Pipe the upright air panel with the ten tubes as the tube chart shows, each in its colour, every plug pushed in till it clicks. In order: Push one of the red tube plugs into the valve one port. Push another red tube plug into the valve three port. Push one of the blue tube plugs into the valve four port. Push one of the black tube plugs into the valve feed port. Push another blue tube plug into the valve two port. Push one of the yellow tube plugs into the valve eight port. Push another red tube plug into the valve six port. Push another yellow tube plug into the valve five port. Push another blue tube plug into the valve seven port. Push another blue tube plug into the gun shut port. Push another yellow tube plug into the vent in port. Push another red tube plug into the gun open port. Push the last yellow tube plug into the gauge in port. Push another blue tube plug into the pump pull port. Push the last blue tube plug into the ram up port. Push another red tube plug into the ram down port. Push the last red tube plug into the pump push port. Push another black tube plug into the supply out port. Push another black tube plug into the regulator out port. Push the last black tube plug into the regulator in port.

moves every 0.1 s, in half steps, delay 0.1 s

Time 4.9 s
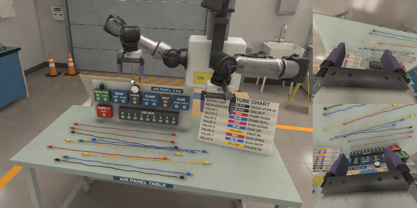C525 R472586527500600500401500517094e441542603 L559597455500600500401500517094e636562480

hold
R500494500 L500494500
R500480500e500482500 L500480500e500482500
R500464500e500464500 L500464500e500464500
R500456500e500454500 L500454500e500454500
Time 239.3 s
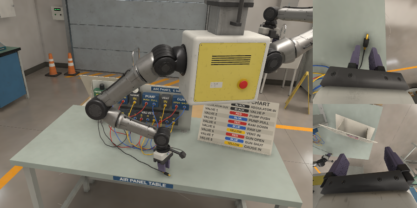C525 R655565592500600500599500516094e708520531 L515697487508599494443500418026e436620502

L500528500
L500518500
L500512500
L500508500
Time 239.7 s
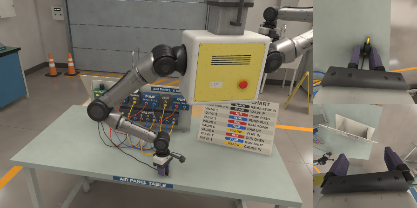C525 R655565592500600500599500516094e708520531 L515702487508599494443500418026e438622503

L500506500500498500474
hold
hold
hold
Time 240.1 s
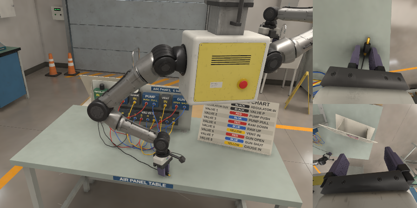C525 R655565592500600500599500516094e708520531 L515702487508600494443500418026e438622503

hold
hold
hold
hold
L498488502500496500500
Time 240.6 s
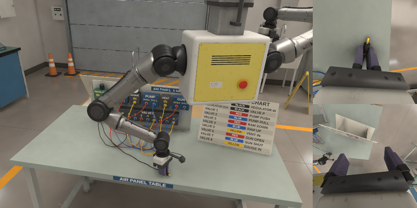C525 R655565592500600500599500516094e708520531 L515702487508600494444500417013e438622503

L492468506500488500500
L478448518500478500500
L460438532500472500500e453438490
L443438545500468500500e445418490
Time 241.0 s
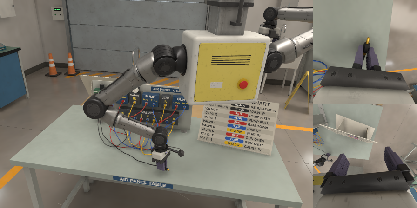C525 R655565592500600500599500516094e708520531 L511694489509600495454500411013e434617501

L431444552500464500500e444406483
L426452557500464500500
L423456561502464500500
L423458561502464500500
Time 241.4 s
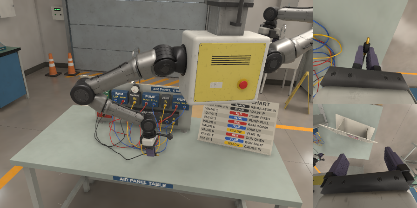C525 R655565592500600500599500516094e708520531 L496683501510600498478500402013e423598497

L421460558500466500500
L421462560500466500500
L421462562500464500500
L422462563500464500500
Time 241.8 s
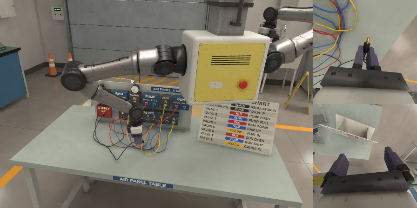C525 R655565592500600500599500516094e708520531 L479674514510600500505500400013e417578490

L422464563500464500500
L421466562500464500500
L421466562502464500500
L421466562502464500500
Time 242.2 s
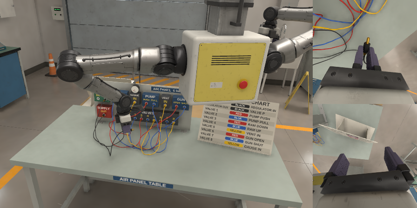C525 R655565592500600500599500516094e708520531 L462666528509600503532500405013e416566484

L420468564500464500500
L420468564500464500500
L422470565500464500500
L422472566500464500500
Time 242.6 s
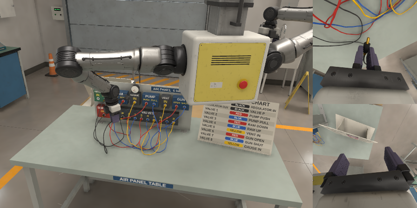C525 R655565592500600500599500516094e708520531 L443658544508599506559500419013e416561481

L421476568500464500500
L423480571500464500500
L425484571498464500500
L431490571495466495500
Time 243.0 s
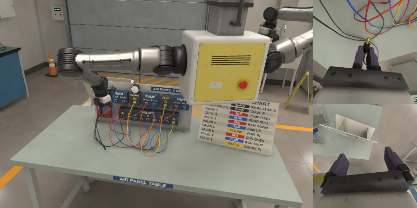C525 R655565592500600500599500516094e708520531 L428654557507599507577499436013e416563485

L438496568492468488500
L444500567491470484500
L448504566490470481500e503530568
L456508570491470484500
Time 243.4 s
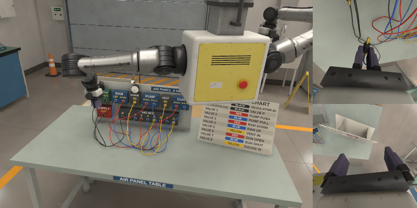C525 R655565592500600500599500516094e708520531 L415653572516599504589487457013e415570496

L461508573495470487500
L473514568498472491500
L483514558498478498500
L492512543500484500500
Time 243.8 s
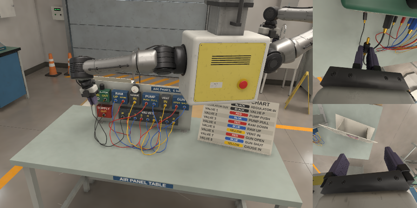C525 R655565592500600500599500516094e708520531 L407655587525597504595477477013e418577512

L499508531500490502500
L501506515500494502500
hold
hold
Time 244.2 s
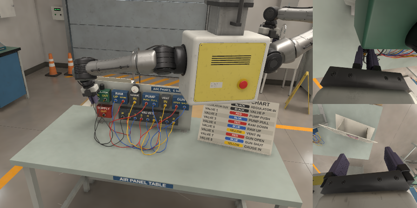C525 R655565592500600500599500516094e708520531 L407657593524597506596477484013e420580518

hold
hold
hold
hold
